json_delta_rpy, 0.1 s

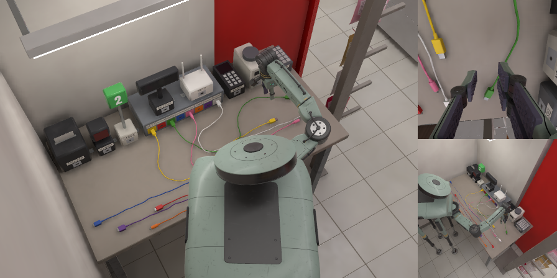R 747 -121 88, 5 -16 -99, 93 36 -1, 31. Base. Camera -577 99 1771, 54 2 -84, 3 -100 -1

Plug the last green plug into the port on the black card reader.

{"arm": {"position": {"x": 6.4, "y": -12.7, "z": -2.1}, "rotation": {"roll": -0.1, "pitch": -0.3, "yaw": -3.5}}}
